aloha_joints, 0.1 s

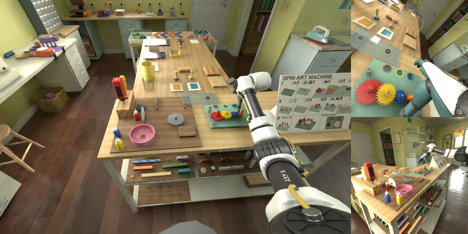R joints 38 42 66 27 -72 18, 552 -596 105, 4 6 -100, 84 -54 0, 96, tips 15 -36 108, 21 129 108, 4 129 109, -13 123 109, -32 119 90. Torso joints 390. Base. Head -23 42. Camera 76 -38 617, 67 -28 -69, -39 -92 0
[0.671, 0.724, 1.148, 0.466, -1.249, 0.306, 1.00, 0.015, -0.036, 0.108, 0.021, 0.129, 0.108, 0.004, 0.129, 0.109, -0.013, 0.123, 0.109, -0.032, 0.119, 0.090, 0.390, 0.000, 0.000, 0.000, -0.399, 0.740]

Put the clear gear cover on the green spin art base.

[0.672, 0.724, 1.147, 0.466, -1.249, 0.306, 1.00, 0.015, -0.037, 0.106, 0.021, 0.130, 0.107, 0.004, 0.130, 0.109, -0.013, 0.131, 0.104, -0.030, 0.123, 0.085, 0.390, 0.000, 0.000, 0.001, -0.399, 0.739]
